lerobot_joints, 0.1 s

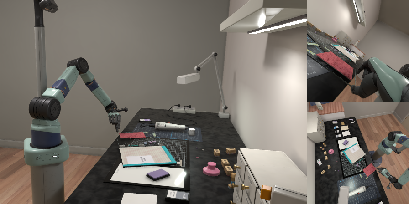R joints -139 59 -19 85 -34 95 144, -89 433 37, 60 -8 -79, 78 -12 61, 23, tips 15 20 125, 15 73 126, 6 43 75, -10 40 66, -22 39 60. Camera 1474 -85 551, -88 43 -20, 43 90 4
{"j1.pos": -139.1, "j2.pos": 58.6, "j3.pos": -19.5, "j4.pos": 84.8, "j5.pos": -34.0, "j6.pos": 94.9, "j7.pos": 144.2, "grip.pos": 24, "thumb_x.pos": 15.0, "thumb_y.pos": 19.9, "thumb_z.pos": 124.5, "index_x.pos": 15.3, "index_y.pos": 73.3, "index_z.pos": 125.5, "middle_x.pos": 6.1, "middle_y.pos": 43.4, "middle_z.pos": 74.5, "ring_x.pos": -9.6, "ring_y.pos": 40.3, "ring_z.pos": 66.0, "little_x.pos": -21.7, "little_y.pos": 38.7, "little_z.pos": 59.5}

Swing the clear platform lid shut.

{"j1.pos": -138.8, "j2.pos": 61.1, "j3.pos": -19.0, "j4.pos": 84.8, "j5.pos": -33.5, "j6.pos": 93.5, "j7.pos": 145.6, "grip.pos": 24, "thumb_x.pos": 14.6, "thumb_y.pos": 19.9, "thumb_z.pos": 124.6, "index_x.pos": 15.2, "index_y.pos": 73.3, "index_z.pos": 125.5, "middle_x.pos": 6.0, "middle_y.pos": 43.2, "middle_z.pos": 74.6, "ring_x.pos": -9.5, "ring_y.pos": 40.3, "ring_z.pos": 66.0, "little_x.pos": -20.7, "little_y.pos": 39.2, "little_z.pos": 59.7}
